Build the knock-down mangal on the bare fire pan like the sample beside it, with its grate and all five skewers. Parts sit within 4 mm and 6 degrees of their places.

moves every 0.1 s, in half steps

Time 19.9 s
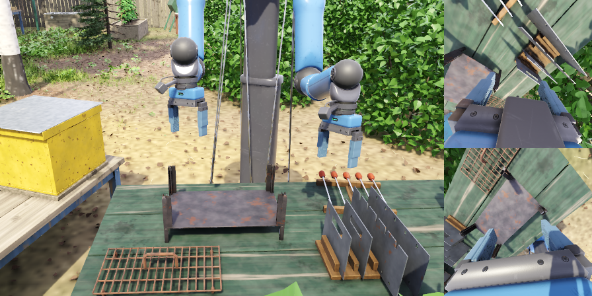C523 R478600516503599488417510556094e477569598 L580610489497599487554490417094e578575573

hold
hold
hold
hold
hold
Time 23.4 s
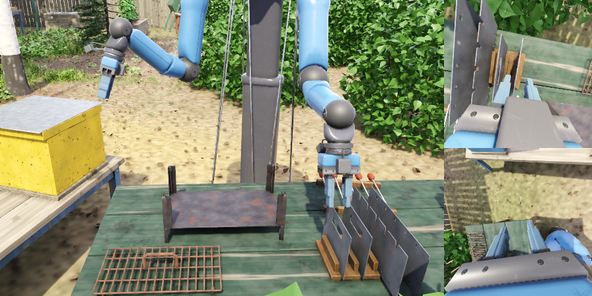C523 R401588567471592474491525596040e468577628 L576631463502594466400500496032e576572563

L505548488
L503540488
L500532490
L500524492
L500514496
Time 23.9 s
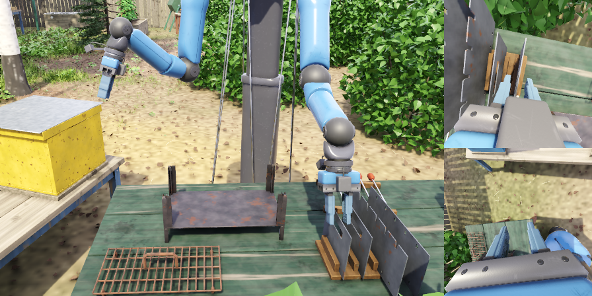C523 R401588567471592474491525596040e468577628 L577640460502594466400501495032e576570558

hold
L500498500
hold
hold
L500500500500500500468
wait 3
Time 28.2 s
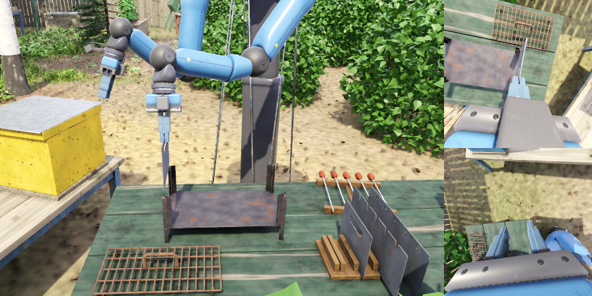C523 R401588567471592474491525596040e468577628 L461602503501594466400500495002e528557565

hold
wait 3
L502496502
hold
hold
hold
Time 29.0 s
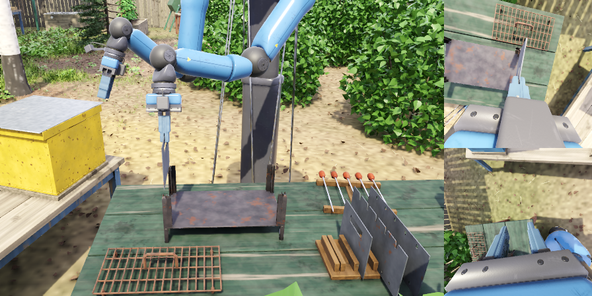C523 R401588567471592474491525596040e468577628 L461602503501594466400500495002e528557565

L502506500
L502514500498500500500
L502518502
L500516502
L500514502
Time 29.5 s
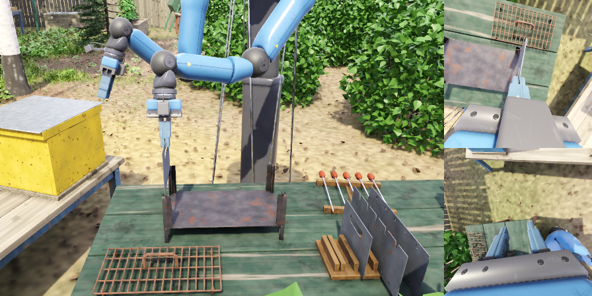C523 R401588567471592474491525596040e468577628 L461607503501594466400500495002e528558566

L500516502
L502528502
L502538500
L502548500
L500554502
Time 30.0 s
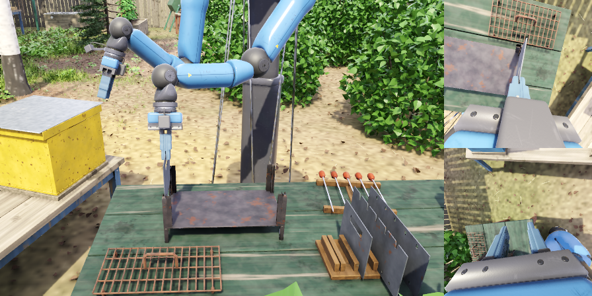C523 R401588567471592474491525596040e468577628 L461617503501594466400500495002e529558566

L500556502
L500554500
L502540500
L502526502
L500516502
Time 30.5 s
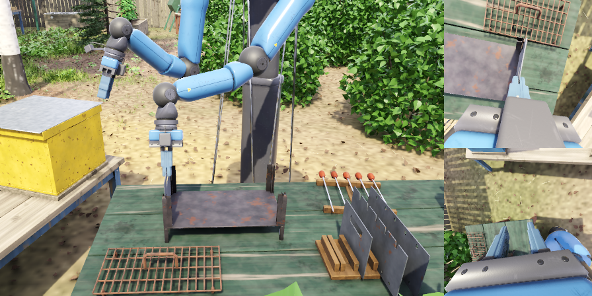C523 R401588567471592474491525596040e468577628 L461629503501594466400500495002e527557565

L500510502
hold
L502500500
L502498500
hold
L500500500500500500524
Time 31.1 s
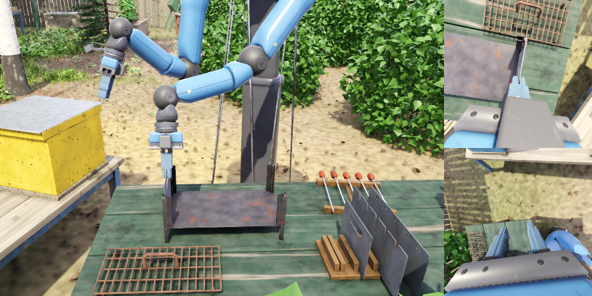C523 R401588567471592474491525596040e468577628 L461630503501594466400500495002e527556564

hold
hold
hold
hold
hold
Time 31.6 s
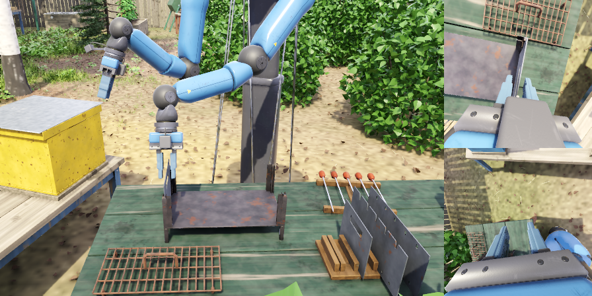C523 R401588567471592474491525596040e468577628 L461631503501594466400500495026e526556564

L502496502
L502480504
L506464506500500500506
L530452499
L558450491
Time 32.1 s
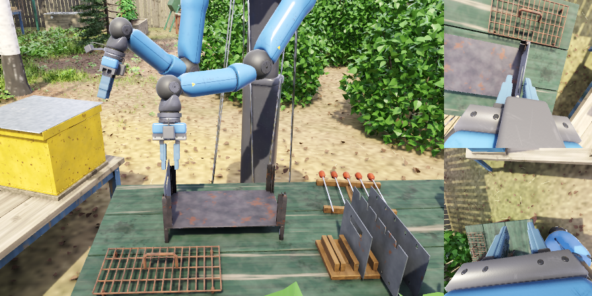C523 R401588567471592474491525596040e468577628 L466622503501594466400499495031e531560566

L589470478
L612494465
L622508462
L620512461
L618512461
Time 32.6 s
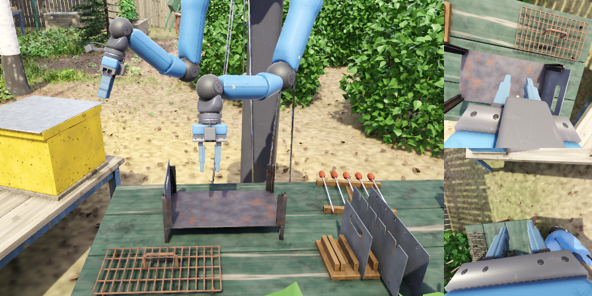C523 R401588567471592474491525596040e468577628 L496621494501594466400499495032e550570570

L618510463
L618510465
L618512465
L618512463
L620510463498500498500
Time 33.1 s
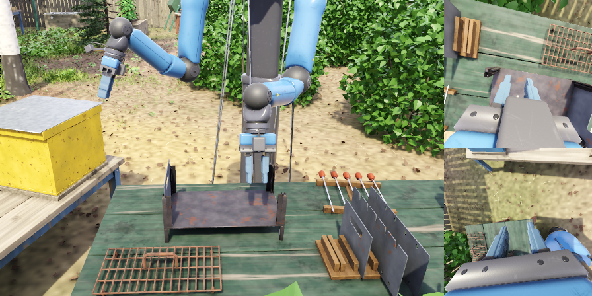C523 R401588567471592473491525596040e468577628 L529625484501594466400499495032e564574574

L618508463
L618506463
L618504463
L618500463
L618496463
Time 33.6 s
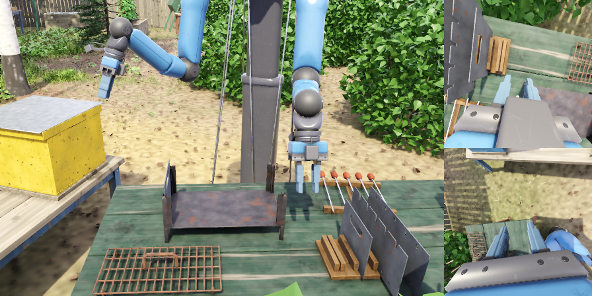C523 R401588567471592473491525596040e468577628 L562626474501594466400500496032e572575574

L618494465
L614498465
L606502465
L575510471
L543516480
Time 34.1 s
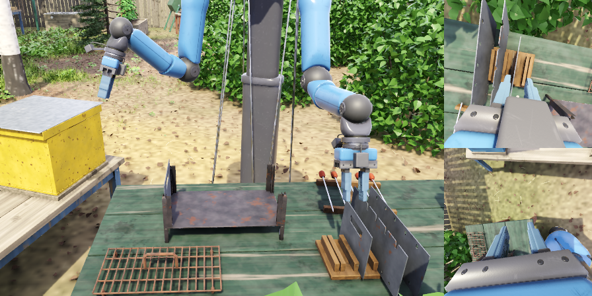C523 R402588567471592474491525596040e468577628 L588627465501594466400500496032e579573565

L518512491
hold
hold
hold
hold
hold
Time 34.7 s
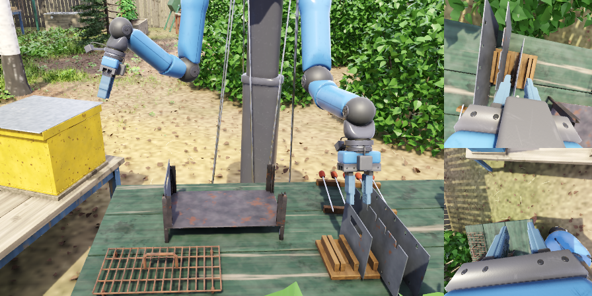C523 R401588567471592474491525596040e468577628 L589628464502594465400500495032e580572564

hold
hold
L498500500
hold
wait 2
L500514494
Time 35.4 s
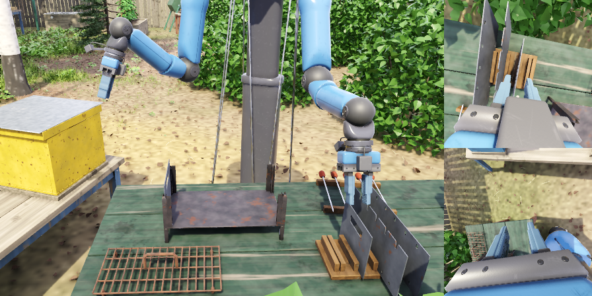C523 R401588567471592474491525596040e468577628 L589628464502594465400500495032e580572564

L499530488
L499540486502500500500
L501542486
L501538488
L501530488
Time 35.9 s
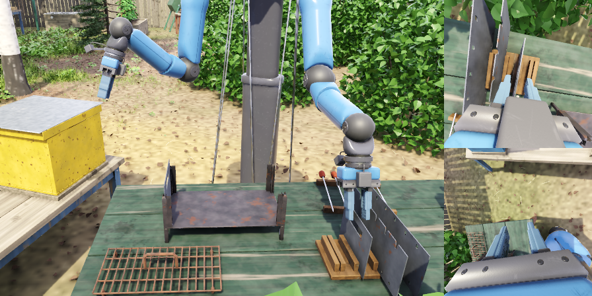C523 R401588567471592474491525596040e468577628 L589638461502594466400500495032e580570559

L500516494
hold
hold
hold
L500500500
hold
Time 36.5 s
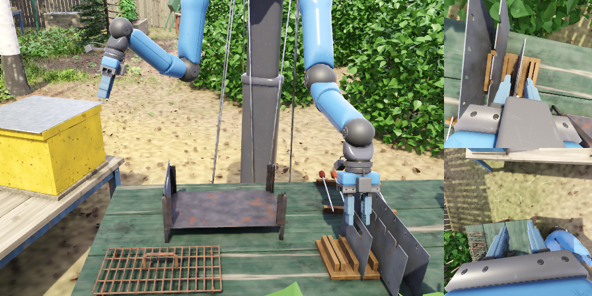C523 R401588567471592474491525596040e468577628 L589641460502594466400500495032e580570558

hold
hold
L500498500500500500468
hold
hold
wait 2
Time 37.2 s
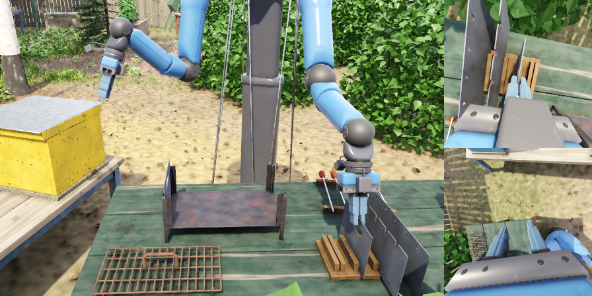C523 R401588567471592474491525596040e468577628 L589640460502594466400500495002e580569558

hold
hold
hold
L500492500
L500476500
L498454502
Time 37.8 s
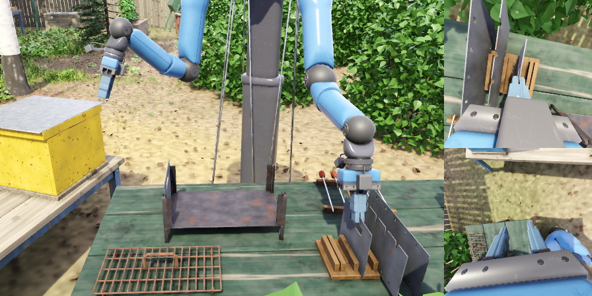C523 R401588567471592474491525596040e468577628 L589637460502594466400500495002e580570558

L496440506
L479436525
L452440552
L431446571
L422450581
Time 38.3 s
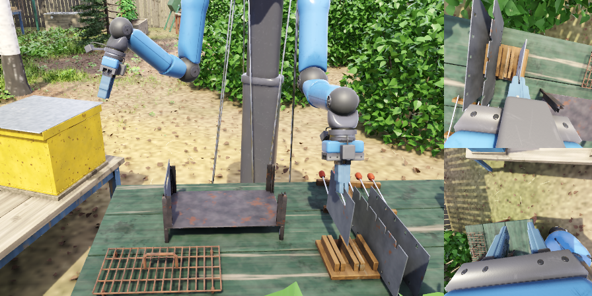C523 R401588567471592474491525596040e468577628 L579623470502594466400500495002e577574569

L422450583
L422450583
L422450581
L422450581
L424448579
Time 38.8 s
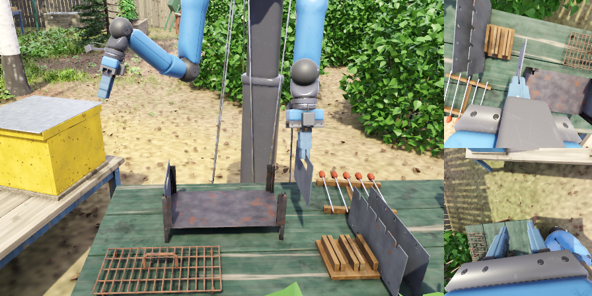C523 R401588567471592474491525596040e468577628 L556608494502594466400500495002e574577586

L427448575
L437462563
L456488544
L475502525
hold
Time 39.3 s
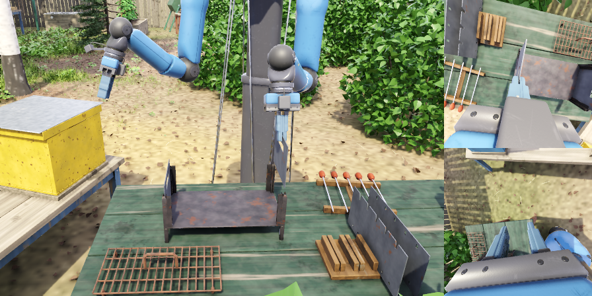C523 R401588567471592474491525596040e468577628 L544602506502594466400500495002e575578593

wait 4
L500498502
hold
L500498502
L500498502
hold
hold
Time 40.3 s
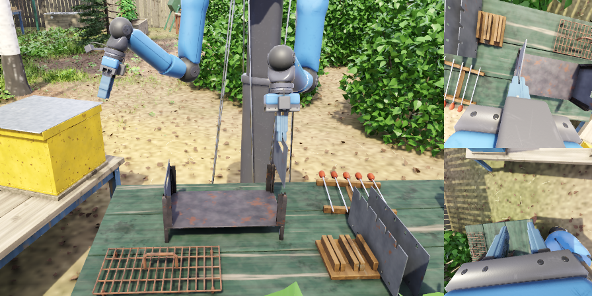C523 R401588567471592474491525596040e468577628 L544603507502594466400500495002e575578593

L500506500
L500514500498498500500
L500516502
L500516502500500500500
L502514500
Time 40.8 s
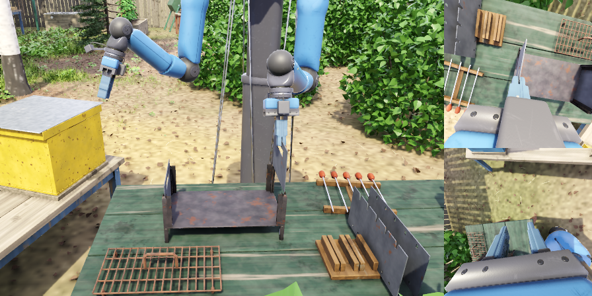C523 R401588567471592474491525596040e468577628 L544606507502594466400500495002e576578595

L502516500
L500528502
L500540502
L500548500
L500554500
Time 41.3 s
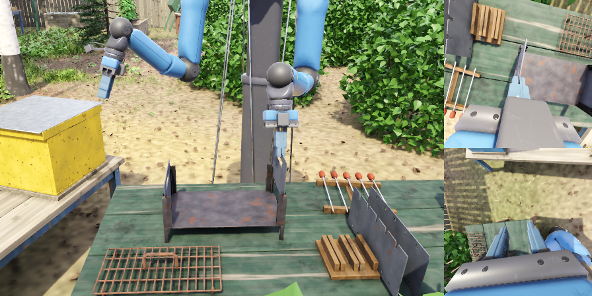C523 R401588567471592474491525596040e468577628 L544616506502594466400500495002e577578597

L500558502
L500554502
L500538502
L500524502
L500514500
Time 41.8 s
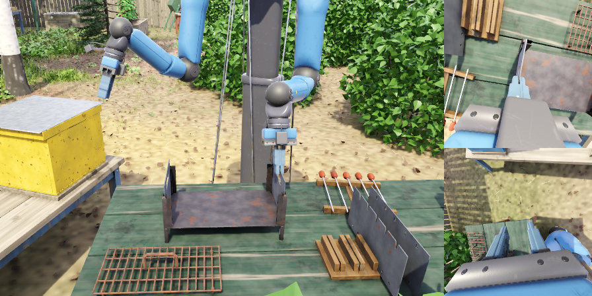C523 R401588567471592474491525596040e468577628 L544629506502594466400500495002e578578599

L500510500
hold
hold
L500502502500500500524
hold
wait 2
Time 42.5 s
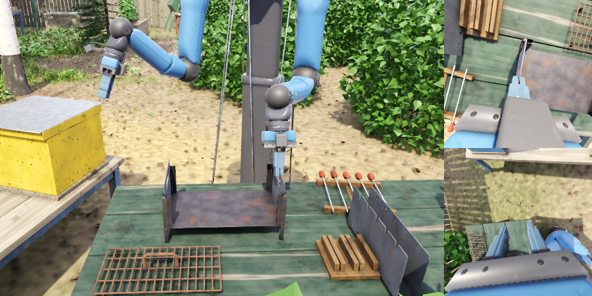C523 R401588567471592474491525596040e468577628 L544630506502594466400500495002e578578598

hold
hold
L502498500
L502484502
L502466502500500500506
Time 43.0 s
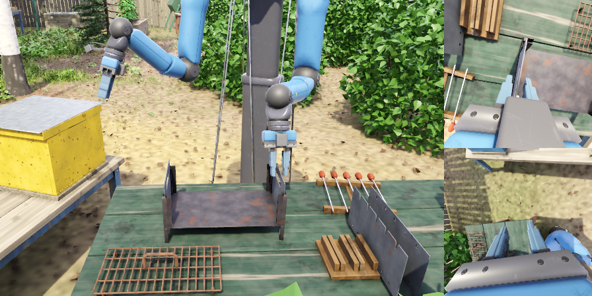C523 R401588567471592474491525596040e468577628 L544629507502594466400500495026e578578599

L516450493
L537446478
L562468455500500502500
L581494436
L591508430
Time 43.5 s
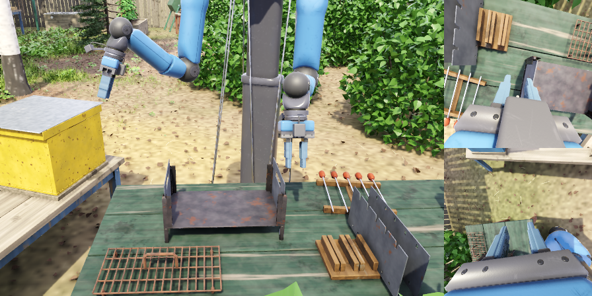C523 R401588567471592473491525596040e468577628 L557620498501594466400499495032e576578594

L593514430
L593516430
L593516432498500498500
L595512434
L595508436
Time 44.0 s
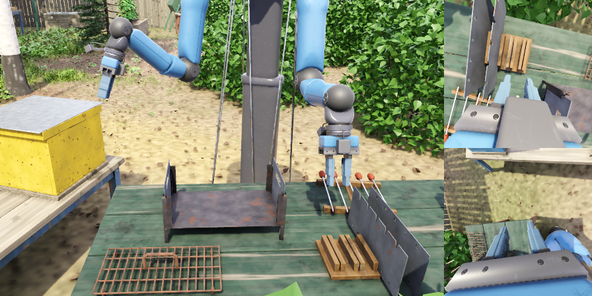C523 R401588567471592473491525596040e468577628 L583624479501594466400499495032e578576579

L591510436
L581512440
L556518457
L529520473
L509514488
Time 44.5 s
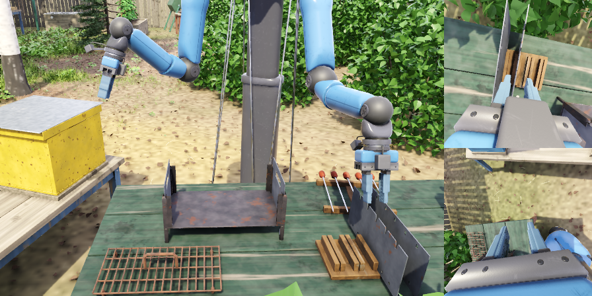C523 R402588567471592474491525596040e468577628 L601628465501594466400499495032e583572564

hold
L498498502
hold
hold
hold
